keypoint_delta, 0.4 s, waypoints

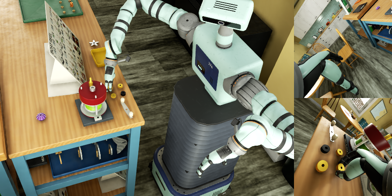R -94 1175 1163, 0 100 0, -21 0 -98, 18, tips 12 25 104, 20 55 105, 5 56 105. L 288 939 583, 0 100 0, 91 0 40, 81, tips 13 10 103, 18 -89 104, 3 -90 105. Base. Camera 1188, 6 73 68, 100 -8 0

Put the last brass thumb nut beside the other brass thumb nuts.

R500500500503501504500501495t500497500i500503500m500503500 L500500500 B500500500
